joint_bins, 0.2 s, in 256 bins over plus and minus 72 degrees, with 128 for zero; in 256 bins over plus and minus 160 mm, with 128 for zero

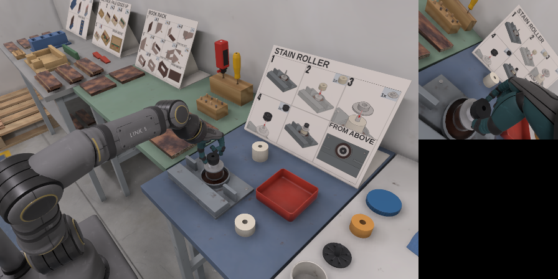R joints 98 25 105 110 -39 44 25, 488 -40 95, -1 -1 -100, 100 -6 -1, 25, tips 13 13 105, 13 66 105, 5 36 62. Torso joints 355. Base. Camera 119 -555 630, 46 65 -60, 77 -63 -9

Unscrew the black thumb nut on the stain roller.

134 103 131 123 135 138 165 79 128 128 128 128 128 128 128 128 128 128 128 128 128
